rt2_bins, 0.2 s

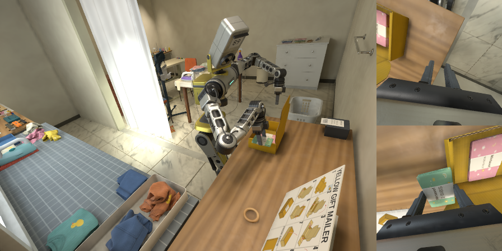R 334 -168 119, 20 -2 -98, 10 99 0, 66. L 361 293 137, 1 -17 -98, -4 98 -17, 26. Base. Camera 437 -1049 773, -47 71 -52, 87 47 -15

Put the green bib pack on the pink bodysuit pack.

0 123 168 127 127 128 126 106 128 128 128 128 128 128 194 128 128 128
